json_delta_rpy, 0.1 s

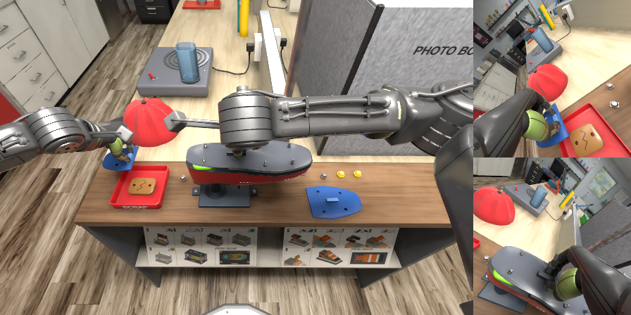R 445 -4 1001, 7 -1 -100, 99 -8 7, 12, tips 15 33 124, 25 59 126, 6 61 124, -10 43 56, -22 41 51. L 497 288 921, 3 -1 -100, -100 1 -3, 3, tips 16 -37 124, 16 -64 125, 7 -45 62, -10 -43 56, -22 -42 51. Base. Head 0 50. Camera 100 2 1387, 64 0 -77, 0 -100 0

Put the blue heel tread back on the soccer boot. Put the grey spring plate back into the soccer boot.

{"right": {"position": {"x": -0.5, "y": -0.8, "z": 7.0}, "grip": 0.29, "index": {"index_x": -0.9, "index_y": -0.5, "index_z": 0.3}, "ring": {"ring_x": 0.0, "ring_y": -0.1, "ring_z": 1.2}, "little": {"little_x": 0.0, "little_y": -0.1, "little_z": 1.1}}, "left": {"position": {"x": -2.5, "y": -20.8, "z": 16.1}, "grip": 0.01}}
